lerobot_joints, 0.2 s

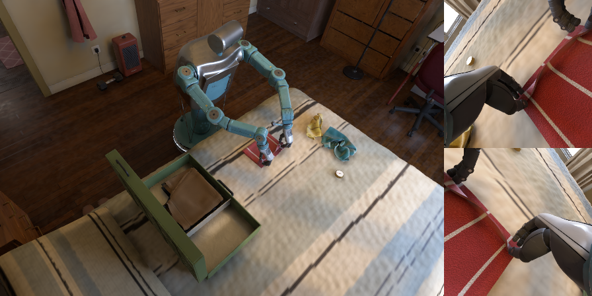R joints 89 5 -57 40 46 -72 19, 728 -108 38, -26 -5 -96, 95 17 -27, 15, tips 16 34 124, 21 65 125, 4 63 125. L joints 100 9 -95 47 75 -62 36, 714 90 36, -27 3 -96, -96 10 27, 14, tips 15 -33 124, 21 -62 127, 4 -62 126. Torso joints 113. Base. Camera 1235 -1018 1409, -42 45 -79, 66 75 7
{"right_j1.pos": 88.6, "right_j2.pos": 4.9, "right_j3.pos": -57.3, "right_j4.pos": 39.9, "right_j5.pos": 46.4, "right_j6.pos": -71.8, "right_j7.pos": 19.3, "right_grip.pos": 15, "right_thumb_x.pos": 15.6, "right_thumb_y.pos": 34.2, "right_thumb_z.pos": 123.7, "right_index_x.pos": 21.0, "right_index_y.pos": 64.8, "right_index_z.pos": 125.2, "right_middle_x.pos": 3.9, "right_middle_y.pos": 62.7, "right_middle_z.pos": 125.0, "left_j1.pos": 100.4, "left_j2.pos": 8.7, "left_j3.pos": -94.9, "left_j4.pos": 46.6, "left_j5.pos": 75.2, "left_j6.pos": -61.8, "left_j7.pos": 36.5, "left_grip.pos": 15, "left_thumb_x.pos": 15.4, "left_thumb_y.pos": -32.5, "left_thumb_z.pos": 124.1, "left_index_x.pos": 21.1, "left_index_y.pos": -62.1, "left_index_z.pos": 126.9, "left_middle_x.pos": 3.9, "left_middle_y.pos": -61.6, "left_middle_z.pos": 125.6, "t1.pos": 113.3, "forward.pos": 0.0, "left.pos": 0.0, "turn_left.pos": 0.0}

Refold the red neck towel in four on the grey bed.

{"right_j1.pos": 87.0, "right_j2.pos": 7.6, "right_j3.pos": -57.5, "right_j4.pos": 46.5, "right_j5.pos": 45.1, "right_j6.pos": -72.2, "right_j7.pos": 22.3, "right_grip.pos": 40, "right_thumb_x.pos": 14.7, "right_thumb_y.pos": 19.6, "right_thumb_z.pos": 124.7, "right_index_x.pos": 21.0, "right_index_y.pos": 73.8, "right_index_z.pos": 125.2, "right_middle_x.pos": 3.9, "right_middle_y.pos": 73.7, "right_middle_z.pos": 125.0, "left_j1.pos": 101.5, "left_j2.pos": 10.8, "left_j3.pos": -96.8, "left_j4.pos": 51.2, "left_j5.pos": 74.2, "left_j6.pos": -60.3, "left_j7.pos": 40.1, "left_grip.pos": 43, "left_thumb_x.pos": 14.9, "left_thumb_y.pos": -17.8, "left_thumb_z.pos": 124.4, "left_index_x.pos": 21.0, "left_index_y.pos": -74.5, "left_index_z.pos": 125.1, "left_middle_x.pos": 4.4, "left_middle_y.pos": -74.1, "left_middle_z.pos": 125.1, "t1.pos": 112.9, "forward.pos": 0.0, "left.pos": 0.0, "turn_left.pos": 0.0}
